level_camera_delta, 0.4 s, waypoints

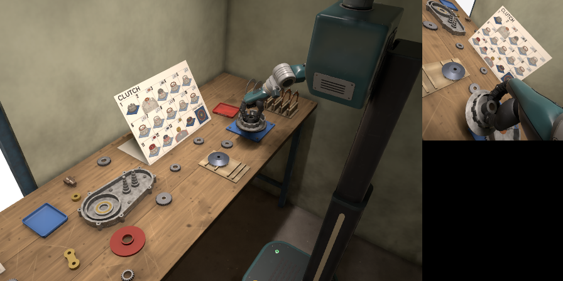R 180 726 1113, 1 100 0, -97 1 25, 22, tips 15 28 124, 24 64 125, 6 65 125, -10 43 56, -22 42 51. Base. Camera 861, 1 61 79, 100 -2 0

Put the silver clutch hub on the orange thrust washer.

R523508619500514500486t501519494i499491497m500489496r500500500l501499500 B500500500
